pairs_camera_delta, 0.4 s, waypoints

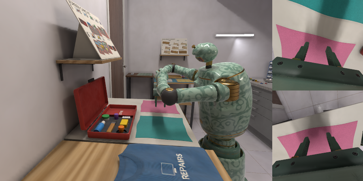R 209 57 1347, 1 97 26, 99 2 -11, 52. L 177 108 1116, -1 97 24, -99 -4 10, 52. Base. Camera 427, 1 -97 -24

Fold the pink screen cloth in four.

R: position x=-5 y=+30 z=+7 rotation rx=-0.6 ry=-0.5 rz=+0.3 | L: position x=+4 y=+35 z=+10 rotation rx=+0.5 ry=+0.2 rz=+0.0 | base forward=+0 left=+0 turn_left=+0.0
